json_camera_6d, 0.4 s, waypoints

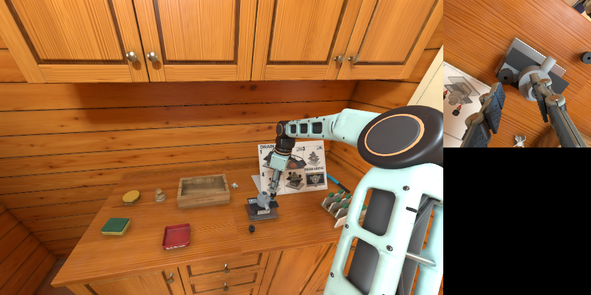R 245 178 687, -1 88 48, -56 39 -73, 40. Base. Camera 661, 0 -88 -48
{"arm": {"position": [0.245, 0.178, 0.687], "rotation": [0.829, 0.277, -0.486, -0.559, 0.391, -0.731], "gripper": 0.040}, "base": [0.000, 0.000, 0.000]}

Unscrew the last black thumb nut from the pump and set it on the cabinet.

{"arm": {"position": [0.259, 0.190, 0.711], "rotation": [0.671, 0.360, -0.649, -0.742, 0.324, -0.587], "gripper": 0.040}, "base": [0.000, 0.000, 0.000]}
